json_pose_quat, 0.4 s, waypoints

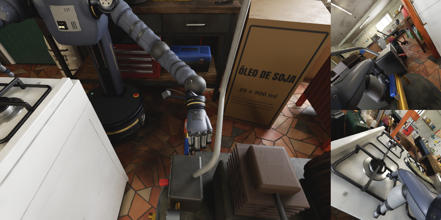R 610 23 917, 0 0 -100, 100 0 0, 96, tips 15 -12 123, 21 106 124, 4 106 125, -13 107 122, -28 104 102. L 674 628 720, 47 3 -88, -88 -6 -47, 0, tips 21 -44 80, 18 -47 124, 6 -44 74, -10 -40 66, -22 -38 60. Camera 969 589 1229, -68 -10 -73, -10 99 -4
{"right": {"position": [0.610, 0.023, 0.917], "rotation": [0.000, 0.707, 0.707, -0.001], "gripper": 0.096, "thumb": [0.015, -0.012, 0.123], "index": [0.021, 0.106, 0.124], "middle": [0.004, 0.106, 0.125], "ring": [-0.013, 0.107, 0.122], "little": [-0.028, 0.104, 0.102]}, "left": {"position": [0.674, 0.628, 0.720], "rotation": [0.177, -0.710, 0.662, -0.164], "gripper": 0.000, "thumb": [0.021, -0.044, 0.080], "index": [0.018, -0.047, 0.124], "middle": [0.006, -0.044, 0.074], "ring": [-0.010, -0.040, 0.066], "little": [-0.022, -0.038, 0.060]}}

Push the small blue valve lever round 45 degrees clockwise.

{"right": {"position": [0.610, 0.024, 0.917]}, "left": {"position": [0.673, 0.611, 0.720], "rotation": [0.174, -0.697, 0.674, -0.170], "index": [0.017, -0.048, 0.124], "middle": [0.006, -0.043, 0.074]}}
